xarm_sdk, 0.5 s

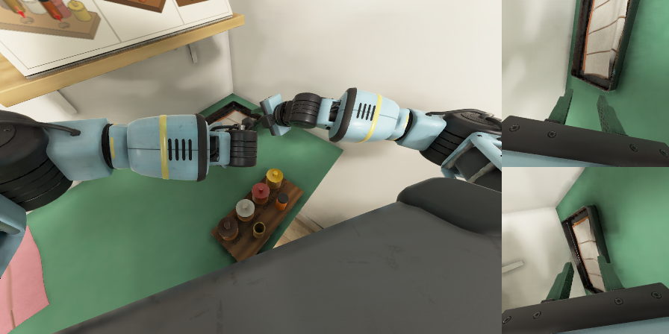R 645 -203 104, 75 31 -58, -53 -23 -81, 42. L 578 -16 107, 76 30 -58, -53 -24 -81, 42. Base. Head -19 54. Camera 196 -24 483, 55 -19 -81, -32 -95 0
right.set_servo_cartesian([645.0, -202.8, 104.1, -125.5, -0.4, -67.4])
right.set_gripper_position(322)
left.set_servo_cartesian([577.9, -16.1, 107.2, -125.5, -1.1, -67.6])
left.set_gripper_position(324)
base.move(0.0, 0.0, 0.0)
head.move(-18.9, 54.3)

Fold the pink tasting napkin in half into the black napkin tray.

right.set_servo_cartesian([627.9, -204.3, 110.0, -120.2, 0.0, -68.9])
left.set_servo_cartesian([564.9, -10.9, 113.5, -120.0, -0.8, -69.2])
base.move(-0.1, 0.1, 0.0)
